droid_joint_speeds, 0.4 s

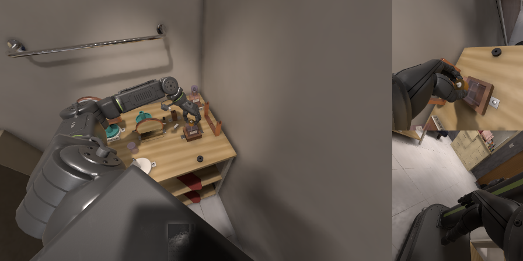R joints -35 42 -33 96 -125 68 36, -6 -240 552, -3 13 -99, -93 35 7, 81, tips 13 -10 103, 18 89 104, 3 90 105, -11 90 102, -24 88 86. L joints 30 66 -35 96 98 -66 -54, 470 321 861, 0 1 -100, -39 92 1, 22, tips 15 -22 104, 20 -57 105, 5 -56 105, -9 -36 47, -18 -35 43. Torso joints 699. Base. Head 35 51. Camera 113 43 1363, 51 36 -78, 57 -82 0

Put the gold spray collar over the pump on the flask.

[0.00, 0.00, 0.00, 0.01, 0.00, 0.00, 0.00, 0.00, 0.000, 0.000, 0.000, 0.000, 0.000, 0.000, 0.000, 0.000, 0.000, 0.000, 0.000, 0.000, 0.000, 0.000, 0.000, 0.02, 0.22, -0.21, 0.20, 0.00, 0.44, 0.44, 0.69, 0.001, 0.030, 0.006, 0.004, -0.026, 0.006, 0.000, -0.013, 0.004, 0.000, 0.000, 0.000, 0.000, 0.000, 0.000, -0.002, 0.000, 0.000, 0.002, 0.00, 0.00]
